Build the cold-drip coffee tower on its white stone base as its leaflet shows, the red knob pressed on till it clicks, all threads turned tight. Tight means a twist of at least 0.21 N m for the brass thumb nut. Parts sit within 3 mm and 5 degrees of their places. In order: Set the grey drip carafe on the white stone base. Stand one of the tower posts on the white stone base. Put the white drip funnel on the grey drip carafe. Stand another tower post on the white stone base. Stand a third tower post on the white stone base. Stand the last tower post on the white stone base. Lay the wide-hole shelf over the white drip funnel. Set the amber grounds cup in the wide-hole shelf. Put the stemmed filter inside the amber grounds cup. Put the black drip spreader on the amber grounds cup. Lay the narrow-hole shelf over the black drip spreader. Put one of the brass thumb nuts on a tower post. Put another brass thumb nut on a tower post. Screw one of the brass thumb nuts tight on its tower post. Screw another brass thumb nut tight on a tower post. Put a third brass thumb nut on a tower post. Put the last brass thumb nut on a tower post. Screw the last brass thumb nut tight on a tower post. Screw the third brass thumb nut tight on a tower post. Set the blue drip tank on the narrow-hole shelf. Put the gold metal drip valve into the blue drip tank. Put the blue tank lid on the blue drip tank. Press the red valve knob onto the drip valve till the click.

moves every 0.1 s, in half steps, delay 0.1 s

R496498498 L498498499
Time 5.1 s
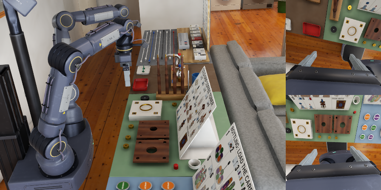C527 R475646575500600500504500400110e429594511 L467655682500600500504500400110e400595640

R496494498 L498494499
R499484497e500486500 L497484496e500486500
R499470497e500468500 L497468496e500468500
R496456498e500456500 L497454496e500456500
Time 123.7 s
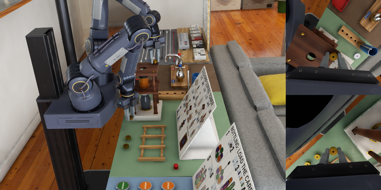C527 R471713608500600500565500576027e489591572 L506661659500600500590500543027e447559686

R506384494500478500500e399430414 Le504502509
R508384498499474502500
R510384508499472502500
R509386516499470502500
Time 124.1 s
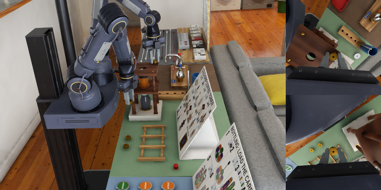C527 R472689608500600500551500586027e468574557 L506661659500600501590500543027e448559687

R510388528500470500500
R509392542500468500500
R506398556499468502500
R504408566499468502500
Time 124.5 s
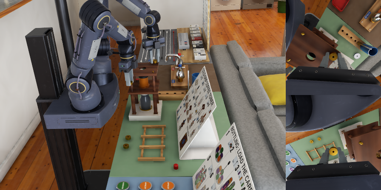C527 R474667614501600500532500595027e453568551 L506661659500600501590500543027e448559687

R500422575500470500500
R494438577500474500500
R491464561500480500500
R493486542500486500500
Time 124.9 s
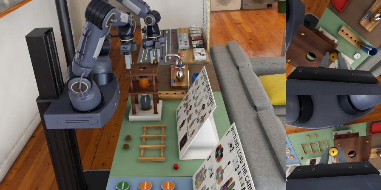C527 R474652629500600500512500599027e457568556 L506661659500600501590500543027e448559687

R496496520
R498500508
hold
hold
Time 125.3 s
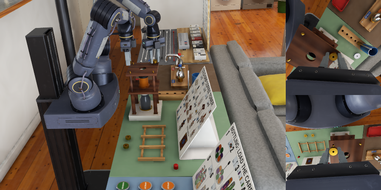C527 R473651633500600500508500600027e461569560 L506661659500600500590500543027e448559687

hold
hold
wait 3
R500510500
R503524499
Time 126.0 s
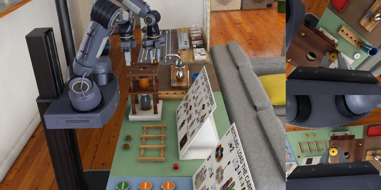C527 R474651633500600500508500600027e461569560 L506661659500600500590500543027e447559687

R503536499
R500538500
R498534499 L497498501
R498524499
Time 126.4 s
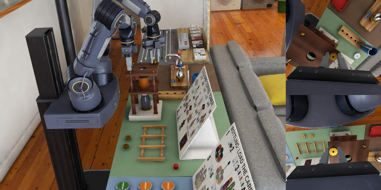C527 R474659633500600500508500600027e464570561 L506661659500600500590500543027e447559687

R498512499
hold
hold
hold
R497500501500546500500 L500502500500546500500
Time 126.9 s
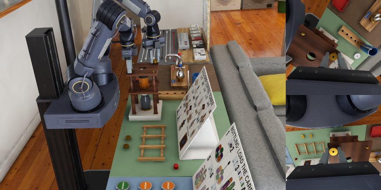C527 R474661633500600500508500600027e466571562 L506661659500600500590500543027e447559687

R497504501500592500500 L500504500500592500500
R500502500500614500500 L500502500500614500500
R498502499500614500500 L498502499500616500500
R498502499500616500500 L498502499499616502500
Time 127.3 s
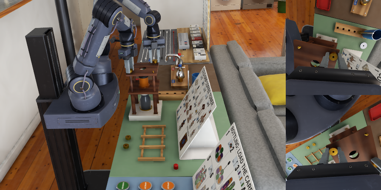C527 R474662633500600500556500583027e462568565 L507662659500600500600500494027e449559689

R498502499500616500500 L498502499499616502500
R498502499500616500500 L498502499500618500500
R498502499500618500500 L496502498500620500500
R498502499500618500500 L496502498499620502500
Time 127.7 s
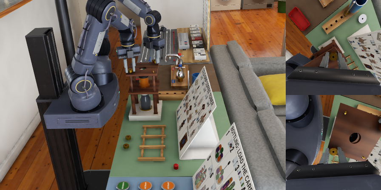C527 R474662633500600500599500516027e456565568 L507662659500600500563500423027e450560692

R498502499500618500500 L498502499499618502500
R498502499500616500500 L496502498500616500500
R498502499500618500500 L496502500500620500500
R496502498500616500500 L496502500500618500500
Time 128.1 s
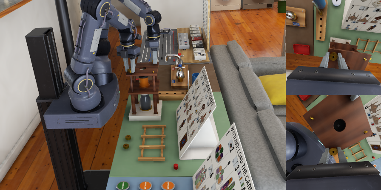C527 R474662633500600500578500437027e451562571 L507662659500600500485500401027e451561694

R496502498500618500500 L496502500499618502500
R496502498500618500500 L496502498499618502500
R496502498500616500500 L496502498500616500500
R496502498500618500500 L496502500500618500500
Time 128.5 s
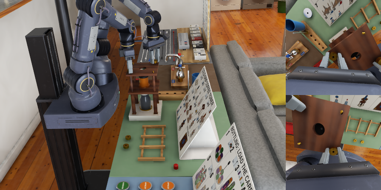C527 R474662633500600500507500400027e447561574 L507662659500600500417500444027e452562697

R496502498500618500500e487496511 L496502500500620500500
R498502499500616500500 L496502500500618500500
R498502499500618500500 L496502500500620500500
R496502498500618500500 L496502500499618502500
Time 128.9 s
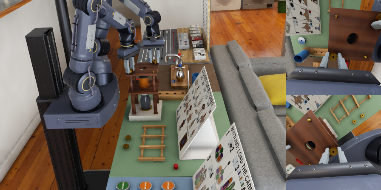C527 R474662633500600500431500427027e443560576 L507662659500600500403500523027e453562699

R496502498500618500500 L497502501499620502500
R496502498500618500500 L497504501500618500500
R498502499500608500510 L497504501500608500510
R498502499500570500508 L497502501500570500508
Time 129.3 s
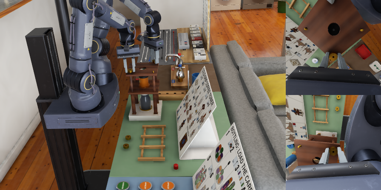C527 R474662633500600500400500502027e439559579 L507662659500600500452500588027e454563701

R498500499500518500500 L498502499500520500500
R498500499500458500500 L498502499500458500500
R498498499500410500500 L498502499500410500500
R498498499500386500500 L498498499500386500500e493492484
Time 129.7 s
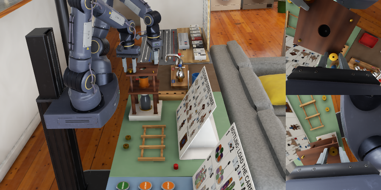C527 R474662633500600500402500521035e439559580 L507662659500600500469500595035e454564702

R496498500500378500500 L496498500500380500500
R496500498500380500500 L496498498503380499500
R496500498500380500500 L498498499502380501500
R498500499500380500500 L498498499500380500500
